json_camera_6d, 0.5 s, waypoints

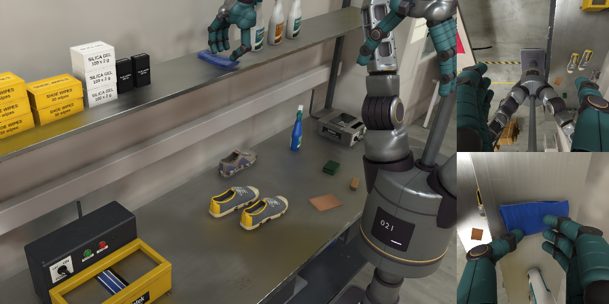R -3 -415 1867, -26 70 67, -68 -62 38, 45, tips 0 -37 232, 37 36 235, 0 36 235, -37 36 235. L 458 -215 1176, -4 85 53, -73 -39 56, 202, tips 0 120 232, 37 -117 234, 0 -117 234, -37 -117 234. Camera 1373, 5 -85 -53
{"right": {"position": [-0.003, -0.415, 1.867], "rotation": [-0.682, 0.355, -0.639, -0.682, -0.623, 0.383], "gripper": 0.045, "thumb": [0.000, -0.037, 0.232], "index": [0.037, 0.036, 0.235], "middle": [0.000, 0.036, 0.235], "ring": [-0.037, 0.036, 0.235]}, "left": {"position": [0.458, -0.215, 1.176], "rotation": [-0.682, 0.359, -0.637, -0.730, -0.387, 0.563], "gripper": 0.202, "thumb": [0.000, 0.120, 0.232], "index": [0.037, -0.117, 0.234], "middle": [0.000, -0.117, 0.234], "ring": [-0.037, -0.117, 0.234]}}

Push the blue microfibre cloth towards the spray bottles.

{"right": {"position": [-0.004, -0.438, 1.848], "rotation": [-0.687, 0.356, -0.634, -0.679, -0.626, 0.384], "gripper": 0.058, "thumb": [0.000, -0.046, 0.233], "index": [0.037, 0.039, 0.235], "middle": [0.000, 0.039, 0.235], "ring": [-0.037, 0.039, 0.235]}, "left": {"position": [0.457, -0.214, 1.176], "rotation": [-0.682, 0.359, -0.638, -0.730, -0.388, 0.563], "gripper": 0.202, "thumb": [0.000, 0.120, 0.232], "index": [0.037, -0.117, 0.234], "middle": [0.000, -0.117, 0.234], "ring": [-0.037, -0.117, 0.234]}}
